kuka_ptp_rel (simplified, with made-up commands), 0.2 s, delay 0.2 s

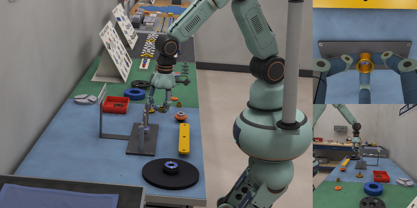R joints -24 19 110 -3 44 -34, 408 188 1003, 1 1 -100, 49 87 1, 22, tips 0 -19 146, 17 10 146, -16 9 146. Torso joints 301. Base. Camera 353 1841 1648, 4 -93 -36, -100 -7 6

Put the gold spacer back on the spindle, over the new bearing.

PTP_REL {A1 0.90, A2 2.30, A3 -4.66, A4 0.21, A5 2.33, A6 -1.12}
GRIP(7.5)
